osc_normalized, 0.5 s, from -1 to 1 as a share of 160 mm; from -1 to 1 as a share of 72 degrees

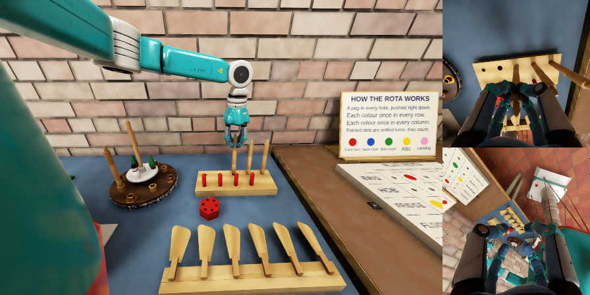R 300 -299 1256, 11 40 -91, -87 48 11, 40, tips 0 -26 123, 27 0 123, 0 27 123, -27 0 123. L 492 361 942, 0 0 -100, 100 -6 0, 10, tips 0 10 123, 10 0 123, 0 -13 123, -13 0 123. Base. Head 46 28. Camera 140 65 1168, 61 64 -47, 72 -70 0

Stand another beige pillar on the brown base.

[0.000, 0.000, 0.000, 0.000, 0.000, 0.000, 0.37, 0.000, 0.000, 0.000, 0.000, 0.000, 0.000, 0.000, 0.000, 0.000, 0.000, 0.000, 0.000, -0.337, 0.431, 0.124, 0.001, 0.000, -0.003, 1.00, 0.000, 0.000, 0.000, 0.000, 0.000, 0.000, 0.000, 0.000, 0.000, 0.000, 0.000, 0.000, 0.000, 0.000, 0.000, 0.000, 0.000]
